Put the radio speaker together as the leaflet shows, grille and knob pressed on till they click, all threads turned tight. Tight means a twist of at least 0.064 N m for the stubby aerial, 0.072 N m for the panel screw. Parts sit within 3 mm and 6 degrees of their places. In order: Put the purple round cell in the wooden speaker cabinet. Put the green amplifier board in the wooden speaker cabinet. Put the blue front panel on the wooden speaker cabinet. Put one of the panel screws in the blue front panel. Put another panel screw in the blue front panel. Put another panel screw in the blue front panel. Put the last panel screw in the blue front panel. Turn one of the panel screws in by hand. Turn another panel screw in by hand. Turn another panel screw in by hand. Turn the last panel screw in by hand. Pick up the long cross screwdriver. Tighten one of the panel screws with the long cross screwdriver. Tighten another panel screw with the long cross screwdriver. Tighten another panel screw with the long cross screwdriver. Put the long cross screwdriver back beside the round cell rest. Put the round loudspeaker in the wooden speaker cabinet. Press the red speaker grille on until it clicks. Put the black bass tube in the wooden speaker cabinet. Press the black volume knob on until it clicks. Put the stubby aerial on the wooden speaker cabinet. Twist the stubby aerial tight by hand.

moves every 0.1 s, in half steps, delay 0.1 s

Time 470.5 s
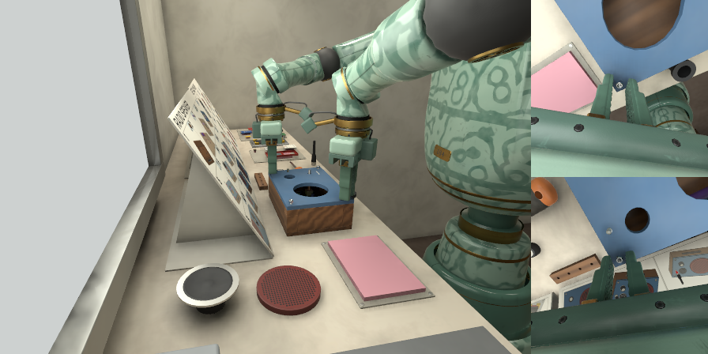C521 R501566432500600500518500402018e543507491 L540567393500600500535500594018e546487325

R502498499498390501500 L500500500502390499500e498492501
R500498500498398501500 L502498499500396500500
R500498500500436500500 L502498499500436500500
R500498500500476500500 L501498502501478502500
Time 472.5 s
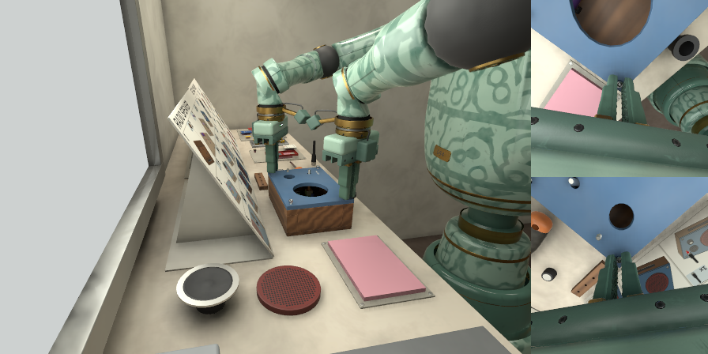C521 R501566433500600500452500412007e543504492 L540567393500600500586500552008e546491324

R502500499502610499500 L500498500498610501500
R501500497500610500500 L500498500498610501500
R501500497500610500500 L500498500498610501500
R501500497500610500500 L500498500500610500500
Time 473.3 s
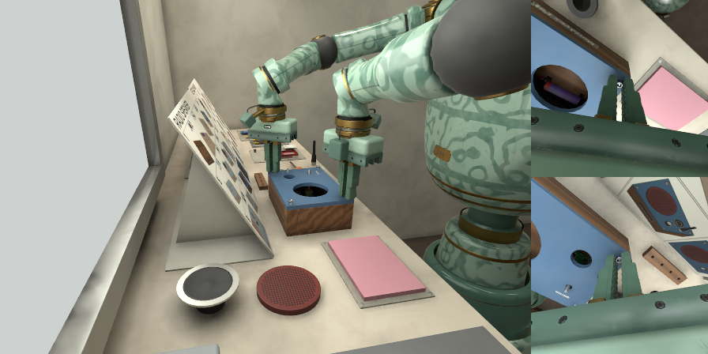C521 R502566433500600500417500555007e541498492 L540567393500600500544500410008e548497323

R499500498500610500500 L500500500500612500500e507522495
R499500498502610499500 L500500500498612501500
R499500498502610499500 L500498500498610501500
R499500498500610500500 L500498500498610501500
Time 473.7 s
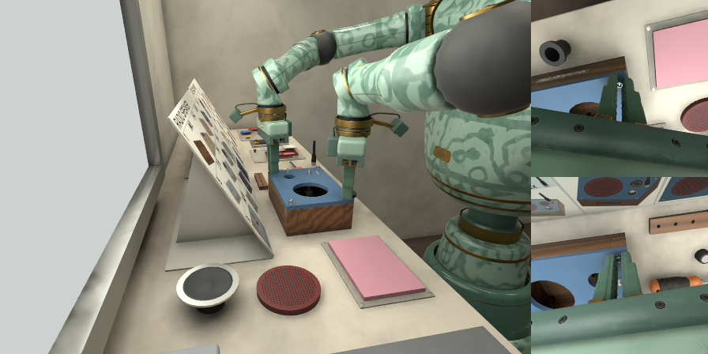C521 R502566432501600500484500599007e540494491 L540567393500600500463500407008e549501322

R500500500501610502500e497476497 L500500500500610500500
R500500500503612501500 L500500500500610500500
R500502500502610499500 L500500500498610501500
R500502500500610500500 L500500500498610501500
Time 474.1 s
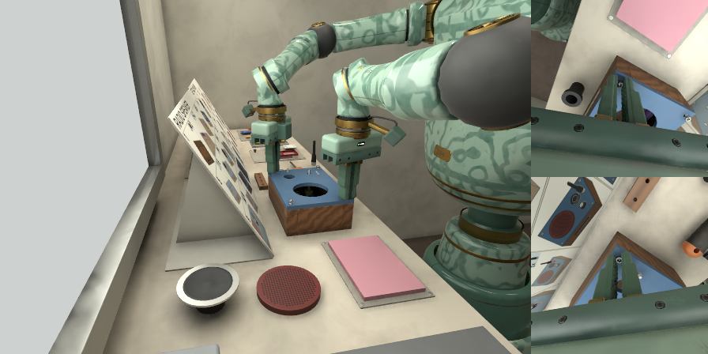C521 R502566432500600500570500571007e539489490 L540567394500600500403500474008e551504322

R501502502500602500500 L500500500498602501500
R501502502502564499500 L500500500500564500500
R501502502502524499500
L500500500500504500500
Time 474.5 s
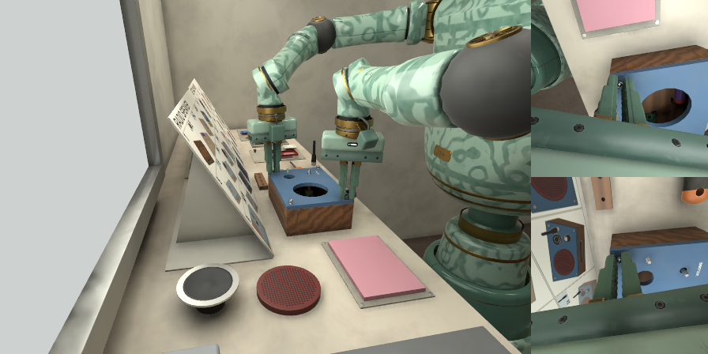C521 R501566432500600499596500529007e538486490 L540567394500600501403500523008e551506322

hold
hold
R501502502500498500511 L500500500500498500510
hold
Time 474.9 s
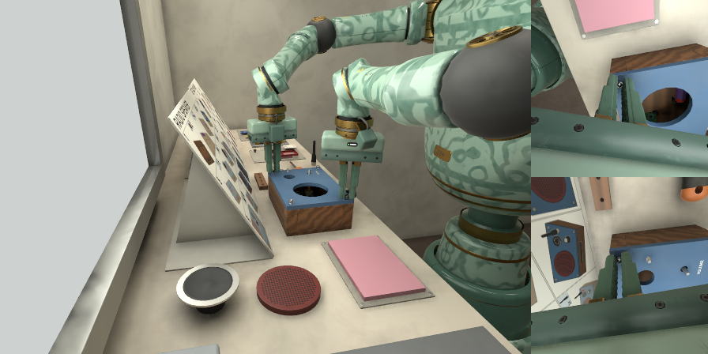C521 R501566432500600499596500528018e538486490 L540567394500600501403500523017e551506322

hold
L502498499
R502498499500492500500 L502498499500494500500
R502498499500454500500 L500498500500454500500e500500500
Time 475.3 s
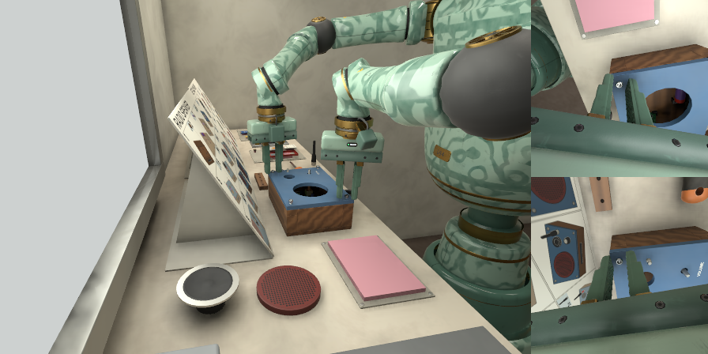C521 R501566432500600499596500529018e538486490 L540567393500600501403500522018e551506322

R500498500500412500500 L500500500500412500500
R500498500498392501500 L502500499500394500500
R500498500498390501500 L502498499500390500500
R503500501500390500500 L503498501502390499500
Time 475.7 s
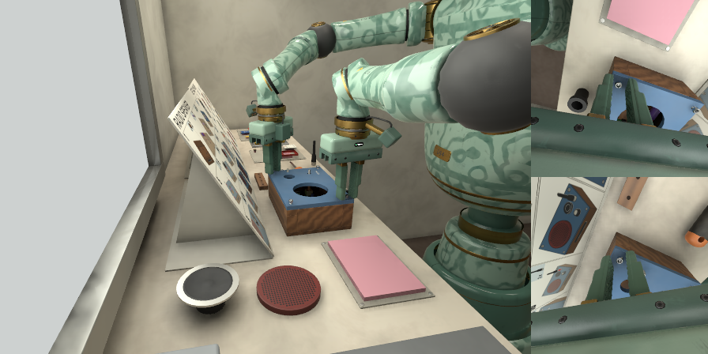C521 R501566432500600499559500581018e539489490 L540567393500600500408500460018e551504322

R500500500500390500500 L501498502503390501500
R500498500498390501500 L500500500501390502500
R500498500498390501500 L500498500500390500500
R501498502498390501500 L503498501502390499500
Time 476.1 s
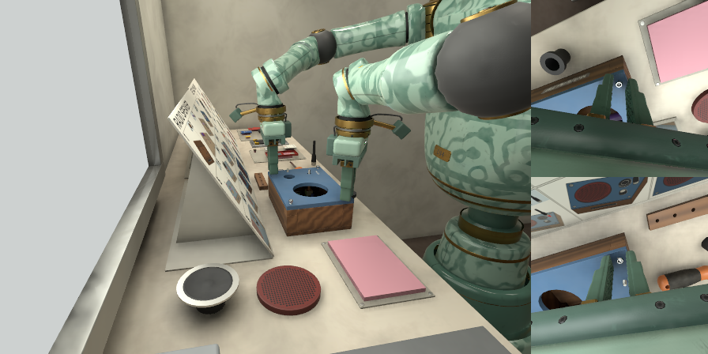C521 R501566432501600500480500598018e540494491 L540567393499600500468500405018e549501322

R502500499500390500500 L503500501502390499500
R502500499500390500500 L502500499500390500500
R502500499498390501500e503510501 L502498499500390500500
R500498500498390501500 L500498500502390499500
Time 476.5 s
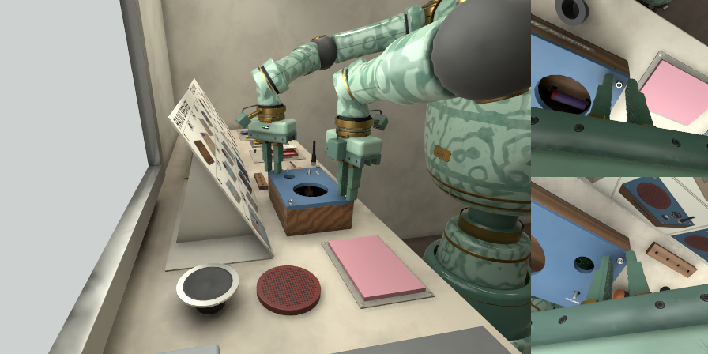C521 R502566432501600500414501551018e541498491 L540567393500600500548500412018e548497323

R500498500499390503500 L501500502502390499500
R500500500499390503500 L500498500500390500500
R500498500500390500500 L502498499500390500500e496490502
R502498499500390500500 L502498499502390499500
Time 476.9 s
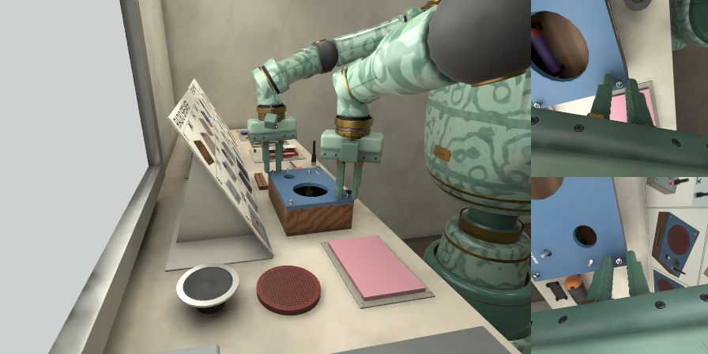C521 R501566433500600500404500471018e542500492 L540567393500600500597500476018e547494324

R502500499498390501500 L502500499502390499500
R500498500498390501500 L500500500500390500500
R500500500500390500500 L500498500500390500500
R500498500501390502500 L502498499502390499500
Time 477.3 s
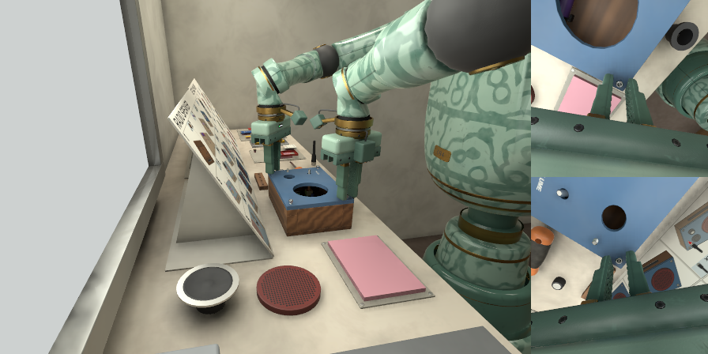C521 R501566432500600500466500406018e543504491 L540567393500600500577500564018e546490324

R502498499498390501500 L502498499502390499500
R503500501498390501500 L500498500500390500500
R501500502498398501500 L501500502500390500500
R500498500500436500500 L503500501500390500500
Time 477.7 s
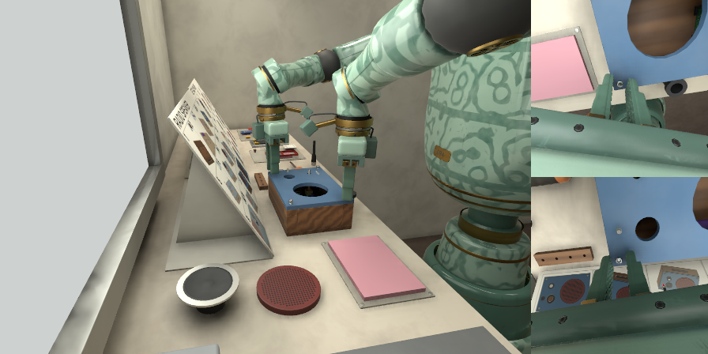C521 R502566433500600500545500411018e544508492 L540567393500600500504500600018e545487325

R501498497500476500500 L502498499503398501500e500494500
L502498499503436501500
L500500500500476500500
R501500502 L500500500
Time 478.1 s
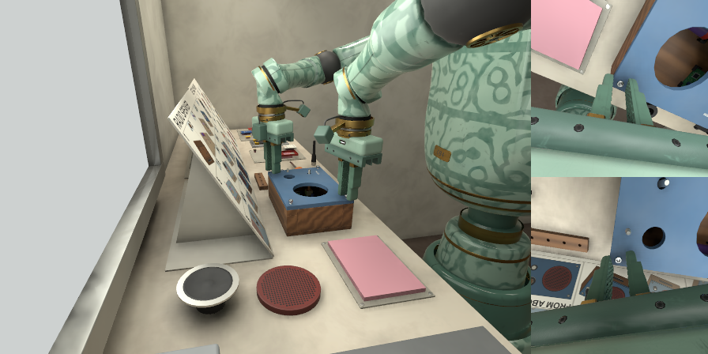C521 R502566432500600500554500416018e544508491 L540567393500600500456500590018e545485326

hold
hold
hold
R500498500500500500482 L500498500500500500482
hold
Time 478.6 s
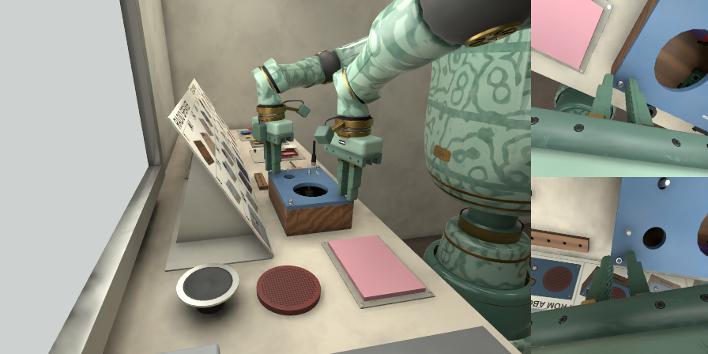C521 R502566432500600500554500416018e544508491 L540567393500600500456500590018e545485326

hold
hold
R500498500501526502500 L503500501500526500500
R500498500501570502500 L503500501500570500500
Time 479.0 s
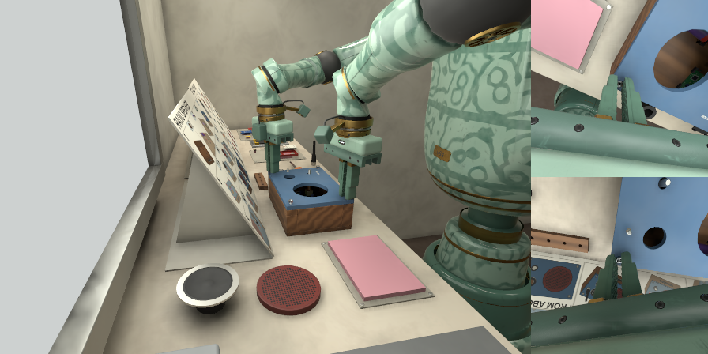C521 R502566432500600500547500412007e544508491 L540567393500600500463500593008e545486326

R502500499500598500500 L502500499500600500500
R502500499500608500500 L502500499500610500500
R502500499502610499500 L502500499498610501500
R502500499502610499500 L502500499498610501500
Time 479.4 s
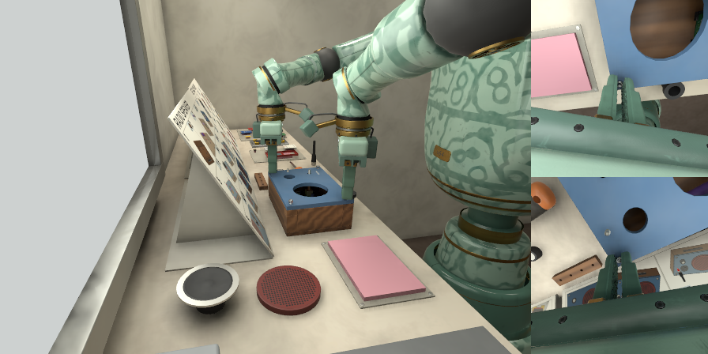C521 R502566432500600500482500402007e543506492 L540567393500600501530500595008e546488325

R502500499502610499500 L502500499497610499500
R502500499500610500500 L502500499497610499500
R502500499500610500500e494480500 L502500499498610501500
R502500499500610500500 L502500499498610501500
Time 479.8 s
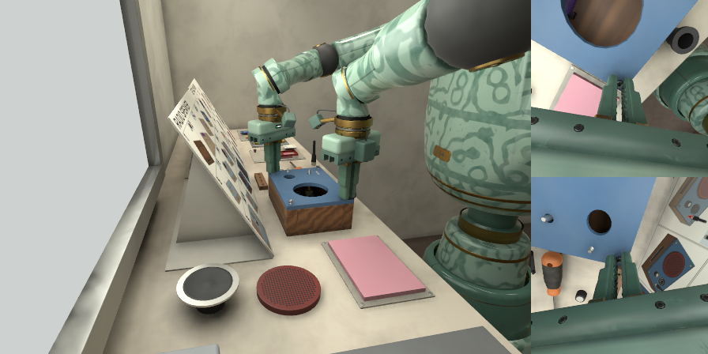C521 R502566433500600500415500447007e542503492 L540567393500600500591500543008e546491324

R501500497502610499500 L502500499498610501500
R501500497501610497500 L502500499498610501500
R501500497500610500500 L502500499500610500500e507522495
R501500497500610500500 L502500499499610498500
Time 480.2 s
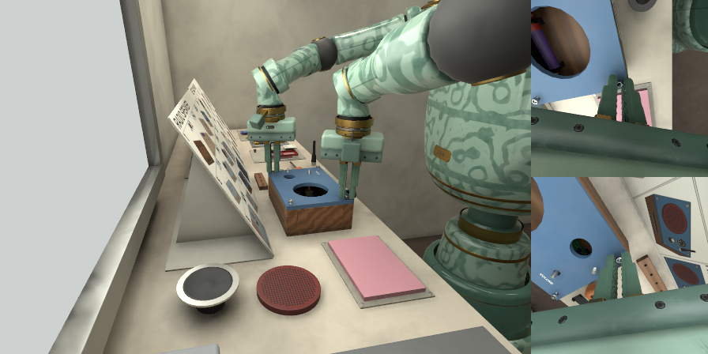C521 R502566433500600501407500537007e541498492 L540567393500600500588500453008e548495323

R501500497500610500500 L502500499498610501500
R501500497500610500500 L502500499498610501500
R501500497500610500500 L502500499498610501500
R502500499500610500500 L502500499497610499500
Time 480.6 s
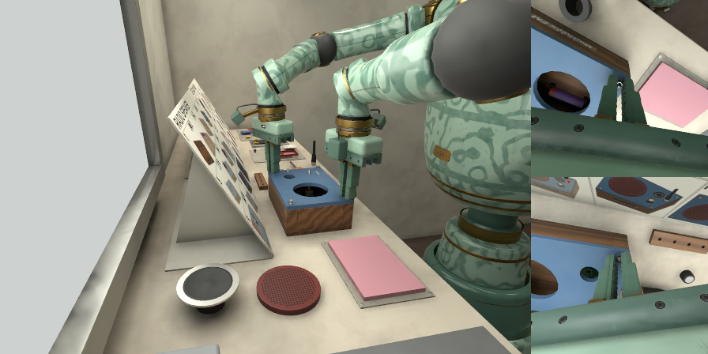C521 R502566432500600500455500589007e540495492 L540567393499600500534500406008e548497323

R502500499502610499500 L502500499499610498500
R502500499502610499500 L502500499500612500500
R502500499500610500500 L502500499498612501500
R502500499500610500500 L502500499498610501500e507520497
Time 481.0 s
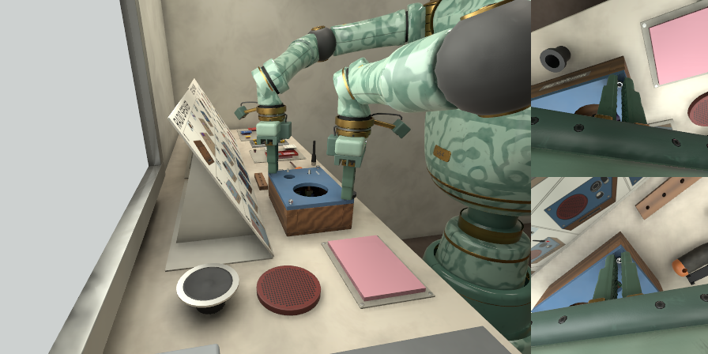C521 R502566432500600500545500589007e539491491 L540567393499600500444500417008e549501322

R502500499502612499500 L502500499498610501500
R502500499502612499500 L502500499500610500500
R502500499502586499500 L502500499499610498500
R503500501500540500500 L502500499497610499500
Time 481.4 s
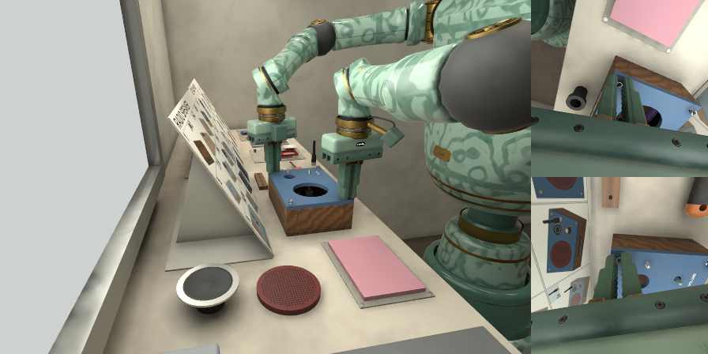C521 R501566432500600500592500538007e539488490 L540567393499600501403500475008e551504321

L502500499498584501500
L502500499500540500500
hold
L502500499500502500500
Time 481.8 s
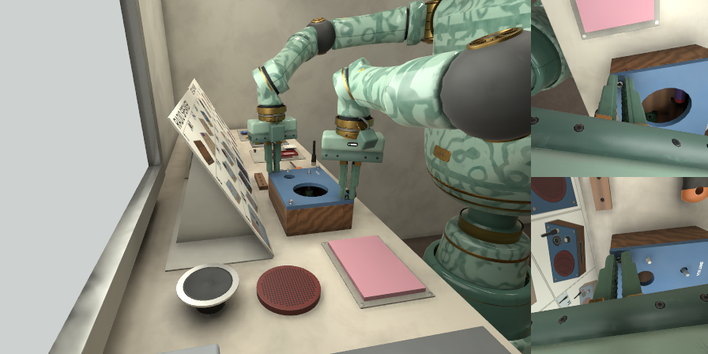C521 R501566432500600499596500529007e539487490 L540567393500600501403500523008e551506321

hold
hold
R503500501500500500511 L502500499500498500510
hold
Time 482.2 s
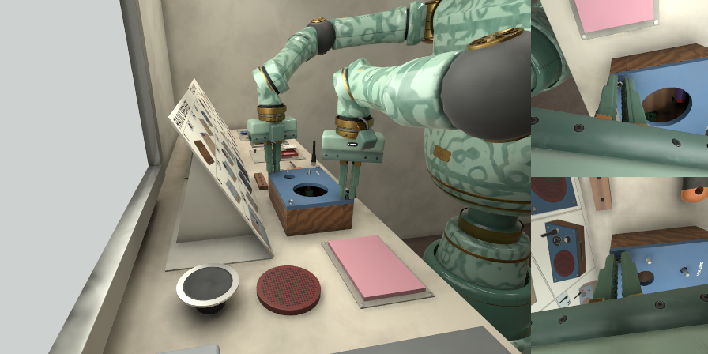C521 R501566432500600499596500529007e539487490 L540567393500600501403500524009e551506321

hold
hold
hold
hold
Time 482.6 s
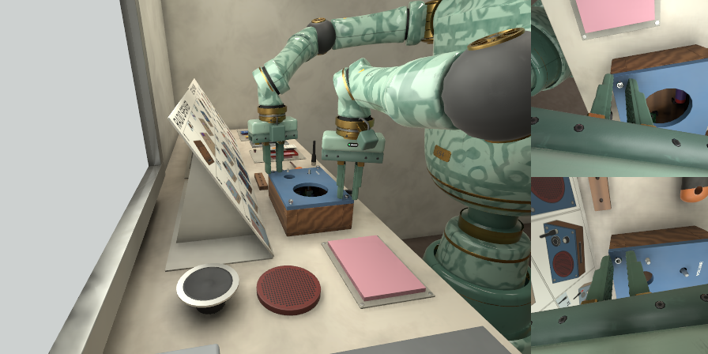C521 R502566432500600499596500529018e539487490 L540567393500600501403500523018e552506321

R500500500500474500500 L500498500500476500500
R500498500500430500500e499506498 L500498500500432500500
R500498500500400500500 L500500500500402500500
R500498500498390501500 L500500500500392500500
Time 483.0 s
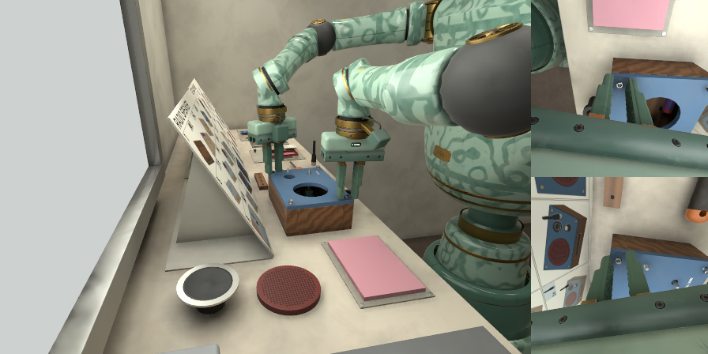C521 R502566432500600500581500559018e539488490 L540567393500600500400500490018e551505321

R500500500498390501500 L502498499502390499500
R500498500498390501500 L501498502503388501500
R500498500500390500500 L503500501500388500500
R500500500500390500500 L501498502500390500500e496490502
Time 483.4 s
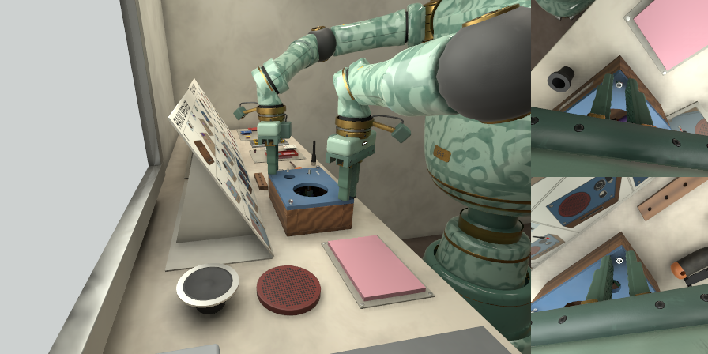C521 R502566432501600499511501599018e539492491 L540567393499600500440500420018e550502322

R502500499498390501500 L500498500500390500500
R500498500498390501500 L502500499502390499500
R501500502498390501500 L502500499503390501500
R500498500498390501500 L500498500500390500500
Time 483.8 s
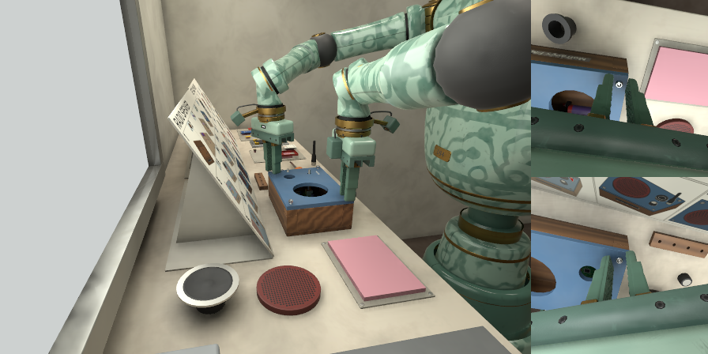C521 R501566432501600500434501575018e540496492 L540567393500600500519500402018e549499322

R500498500501390502500 L501498502500390500500
R500498500501390502500 L501498502500390500500
R502500499498390501500 L502500499502390499500
R502500499498390501500 L502498499502390499500
